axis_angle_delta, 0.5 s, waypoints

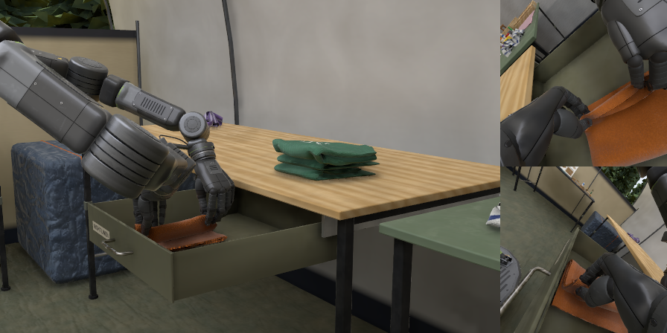R 385 -63 702, 2 24 -97, 6 97 24, 0, tips 15 36 124, 21 49 125, 4 50 127, -13 48 122, -28 49 109. L 550 -62 701, -2 12 -99, -8 99 12, 0, tips 18 -39 124, 23 -56 126, 5 -53 126, -13 -47 122, -28 -49 109. Base. Camera -80 -1216 1062, 54 83 -18, 84 -55 0

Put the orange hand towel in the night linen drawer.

right position: 0.0 -1.1 -1.1; rotation: 1.00 -0.06 0.04 3.4; thumb: 0.6 4.2 -2.4; index: -0.3 -2.5 -1.3; middle: 0.1 -1.5 -0.9; ring: 0.0 0.0 0.0; little: 0.0 0.1 0.0
left position: 0.0 -1.1 -1.0; rotation: 1.00 -0.07 0.02 2.2; gripper: 0.0; thumb: 0.3 -4.1 -2.4; index: -0.4 2.7 -1.4; middle: 0.0 1.4 -0.7; ring: 0.0 -0.1 0.0; little: 0.0 0.0 0.0
base: 0.0 0.0 0.0
